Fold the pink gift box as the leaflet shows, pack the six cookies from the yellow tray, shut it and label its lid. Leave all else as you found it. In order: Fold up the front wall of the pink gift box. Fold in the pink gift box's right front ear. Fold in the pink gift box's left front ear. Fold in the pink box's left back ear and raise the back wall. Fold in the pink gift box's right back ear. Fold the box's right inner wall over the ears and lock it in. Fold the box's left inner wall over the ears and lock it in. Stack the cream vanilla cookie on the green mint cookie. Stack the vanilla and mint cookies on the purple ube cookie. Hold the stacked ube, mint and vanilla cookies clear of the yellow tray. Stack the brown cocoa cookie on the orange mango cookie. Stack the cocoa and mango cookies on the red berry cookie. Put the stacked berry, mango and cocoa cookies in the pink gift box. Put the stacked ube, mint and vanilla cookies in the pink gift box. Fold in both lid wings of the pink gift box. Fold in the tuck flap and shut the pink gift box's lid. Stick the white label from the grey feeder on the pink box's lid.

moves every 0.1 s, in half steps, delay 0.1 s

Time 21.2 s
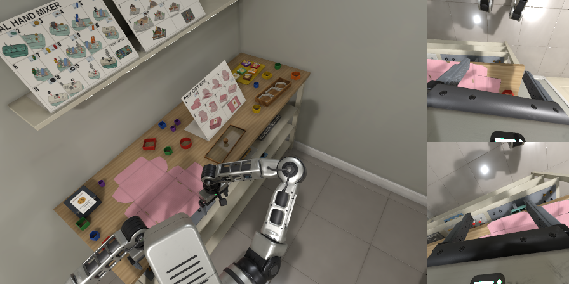C548 R475751387500600500425500434110e543676372 L421735331500600500425500434110e371700283

hold
R500496500 L500496500
R500484500e500484500 L500484500e500484500
R500468500e500466500 L500468500e500466500
R500454500e500456500 L500454500e500456500
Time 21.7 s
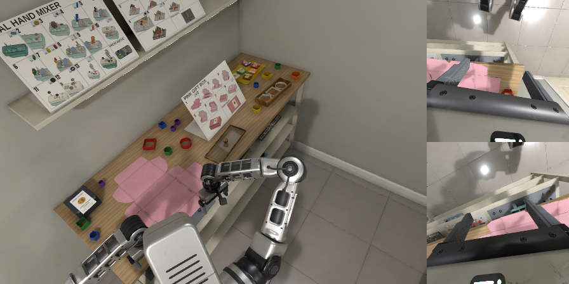C548 R475748387500600500425500433110e543675372 L421733331500600500425500434110e371698283

R500446500e501454498 L500446500e502452501
R500448500e501456498 L500448500e502452501
R500456500e500458500 L500456500e500456500
R500460500e500458500 L500460500e500458500
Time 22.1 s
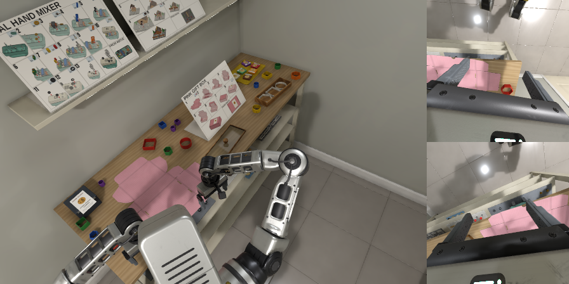C548 R475737387499600500425500433110e543666371 L421722331500600500425500434110e371688283

R500462500e500458500 L500462500e500460500
R500460500e500458500 L500460500e500460500
R500460500e500458500 L500460500e500460500
R500464500e499460502 L500462500e500462500
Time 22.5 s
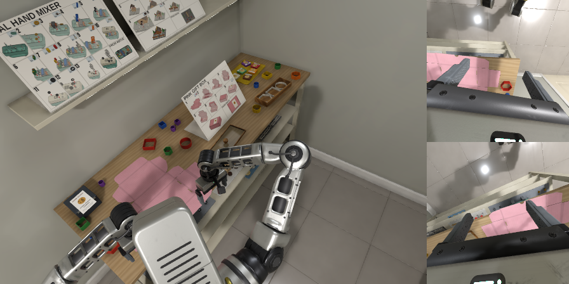C548 R475729387499600500425500434110e543657371 L421713331500600500425500434110e371679283

R500474500e499464504 L500474500e498468499
hold
hold
hold
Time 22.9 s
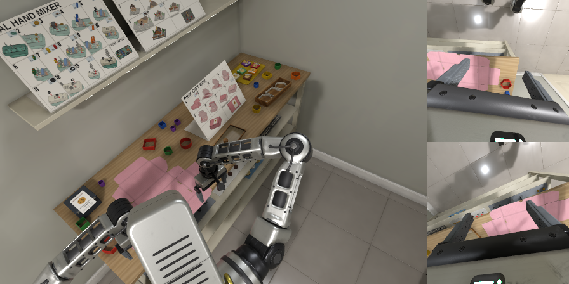C548 R475724387500600500425500434110e543650372 L421709331500600500425500434110e371673283

hold
hold
hold
B500500495
B500500487
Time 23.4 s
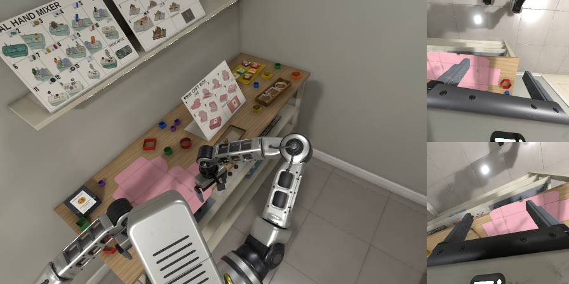C548 R475724387500600500425500434110e543650372 L421709331500600500425500434110e371673283

B500500478
R502500501 B500500469
L502500501 B500500461
B500500453
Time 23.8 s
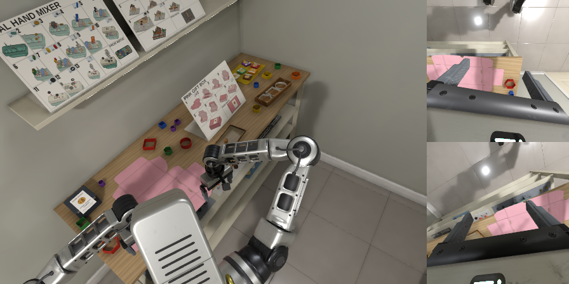C548 R482724387500600500421500438110e549650368 L425709335500600500421500438110e372673290

R502500499 B500500446
B500500440
B500500434
B500500429
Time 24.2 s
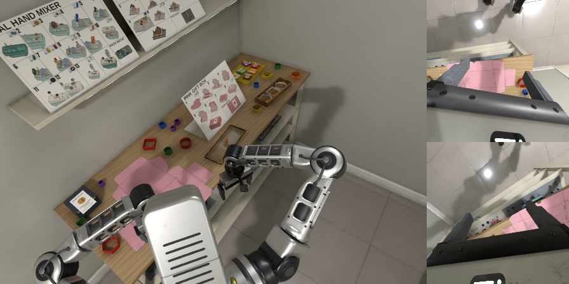C548 R500724385499600500413500451110e564650356 L436709343500600500413500451110e376673307

B500500424
L502500501 B500500421
R502500501 B500500418
B500500417
